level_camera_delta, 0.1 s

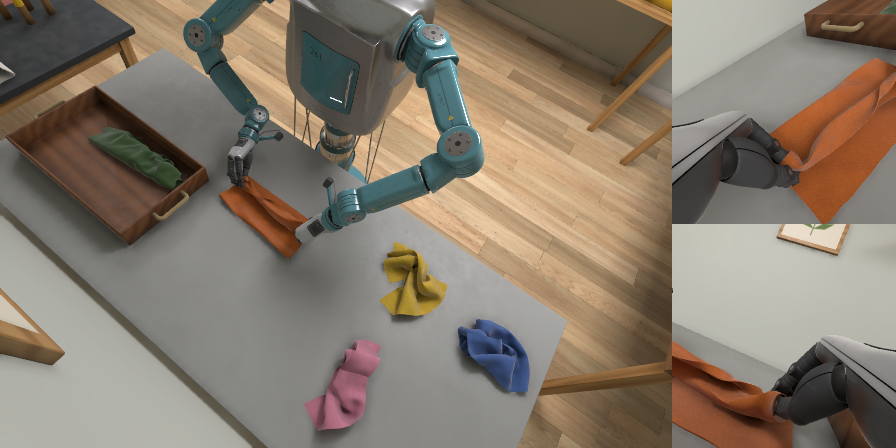R -181 952 642, 1 69 -72, -46 -64 -62, 0, tips 14 38 125, 21 48 125, 4 46 125. L 24 951 485, -7 92 38, 78 -19 60, 0, tips 15 -44 125, 23 -51 126, 5 -47 126. Base. Camera 1792, 10 87 48, 99 -12 0

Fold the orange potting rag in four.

R503504503499499500501t503516494i499490496m501496498 L502504503501501500500t501484494i497512495m500504498 B500500500
